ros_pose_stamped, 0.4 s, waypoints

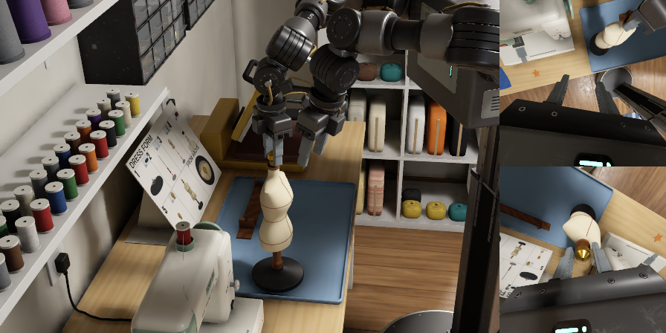R 577 79 367, 0 0 -100, -23 97 0, 34. L 543 277 473, 17 -19 -97, -76 -65 0, 50. Base. Camera 904 1485 1167, -16 -85 -50, -98 22 -5
right_pose: {position: {x: 0.5772, y: 0.0786, z: 0.3672}, orientation: {x: -0.118, y: 0.993, z: -0.001, w: 0.001}}
right_gripper: {position: 0.0342}
left_pose: {position: {x: 0.5429, y: 0.2774, z: 0.4735}, orientation: {x: 0.901, y: -0.415, z: 0.118, w: 0.053}}
left_gripper: {position: 0.0501}
base: {forward: 0.0000, left: 0.0000, turn_left: 0.000}

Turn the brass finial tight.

right_pose: {position: {x: 0.5778, y: 0.0792, z: 0.3672}, orientation: {x: -0.273, y: 0.962, z: -0.001, w: 0.001}}
left_pose: {position: {x: 0.5430, y: 0.2774, z: 0.4735}, orientation: {x: 0.901, y: -0.415, z: 0.118, w: 0.053}}
base: {forward: 0.0001, left: 0.0000, turn_left: -0.001}
